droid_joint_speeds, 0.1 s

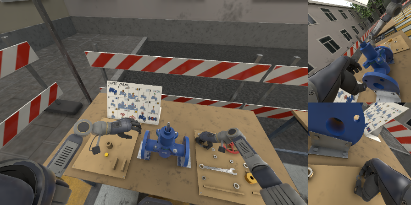R joints 45 44 -71 43 86 -60 -76, 520 -240 724, -10 6 -99, 51 86 0, 6, tips 18 31 106, 18 61 108, 6 44 71, -10 41 63, -21 39 57. L joints 97 38 -95 106 93 -64 -63, 410 167 943, 22 -40 -89, -43 78 -45, 40, tips 15 -19 124, 21 -74 125, 4 -74 125, -12 -75 122, -28 -77 109. Torso joints 626. Base. Camera 113 14 1490, 70 12 -70, 17 -99 0

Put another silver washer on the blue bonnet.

[0.01, 0.00, 0.00, 0.03, -0.01, -0.01, 0.02, 1.00, 0.000, 0.000, 0.000, 0.000, 0.000, 0.000, 0.000, 0.000, 0.000, 0.000, -0.001, -0.014, -0.003, 0.000, -0.012, 0.00, 0.00, 0.00, 0.00, 0.00, 0.00, 0.00, 0.58, 0.000, 0.000, 0.000, 0.000, 0.000, 0.000, 0.000, 0.000, 0.000, 0.000, 0.000, 0.000, 0.000, 0.000, 0.000, 0.000, 0.000, 0.000, 0.00]
